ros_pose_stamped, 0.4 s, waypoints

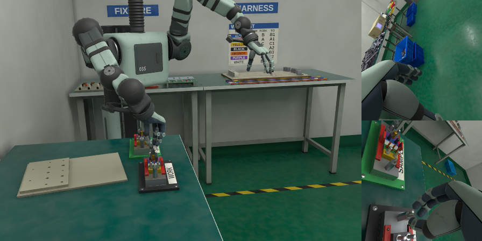R 529 -288 77, 1 0 -100, -30 95 -1, 10, tips 11 28 103, 20 53 105, 5 49 104, -9 35 50. L 482 289 235, 0 0 -100, -100 0 0, 81, tips 13 10 103, 18 -89 104, 3 -89 105, -11 -90 102. Base. Camera 1299 -837 416, -73 63 -27, 66 75 -3
right_pose: {position: {x: 0.5292, y: -0.2881, z: 0.0773}, orientation: {x: -0.152, y: 0.988, z: -0.002, w: 0.003}}
right_gripper: {position: 0.0101}
right_thumb: {thumb_x: 0.0106, thumb_y: 0.0284, thumb_z: 0.1035}
right_index: {index_x: 0.0196, index_y: 0.0528, index_z: 0.1047}
right_middle: {middle_x: 0.0049, middle_y: 0.0494, middle_z: 0.1038}
right_ring: {ring_x: -0.0088, ring_y: 0.0345, ring_z: 0.0501}
left_pose: {position: {x: 0.4820, y: 0.2889, z: 0.2352}, orientation: {x: 0.707, y: -0.707, z: -0.001, w: 0.000}}
left_gripper: {position: 0.0806}
left_thumb: {thumb_x: 0.0126, thumb_y: 0.0103, thumb_z: 0.1033}
left_index: {index_x: 0.0177, index_y: -0.0890, index_z: 0.1043}
left_middle: {middle_x: 0.0034, middle_y: -0.0895, middle_z: 0.1053}
left_ring: {ring_x: -0.0105, ring_y: -0.0901, ring_z: 0.1021}
base: {forward: 0.0000, left: 0.0000, turn_left: 0.000}

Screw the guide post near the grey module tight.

right_pose: {position: {x: 0.5291, y: -0.2878, z: 0.0688}, orientation: {x: -0.589, y: 0.808, z: -0.001, w: 0.000}}
right_gripper: {position: 0.0139}
right_thumb: {thumb_x: 0.0117, thumb_y: 0.0265, thumb_z: 0.1041}
right_index: {index_x: 0.0198, index_y: 0.0531, index_z: 0.1048}
right_middle: {middle_x: 0.0049, middle_y: 0.0524, middle_z: 0.1045}
right_ring: {ring_x: -0.0088, ring_y: 0.0341, ring_z: 0.0546}
left_pose: {position: {x: 0.4817, y: 0.2891, z: 0.2353}, orientation: {x: 0.707, y: -0.707, z: 0.000, w: 0.000}}
base: {forward: 0.0000, left: -0.0001, turn_left: 0.000}
